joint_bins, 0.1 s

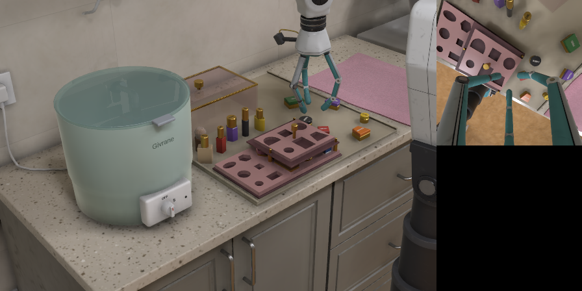R joints 69 51 -73 114 -101 97 -22, 413 -166 122, -2 -1 -100, -13 -99 2, 43, tips 0 -28 199, 24 14 200, -24 14 199. Torso joints 434. Base. Camera -387 1062 879, 58 -63 -51, -75 -66 -4

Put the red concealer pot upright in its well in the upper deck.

127 131 127 128 128 126 113 63 128 128 128 128 128 128 128 128 128 128 128 128 128
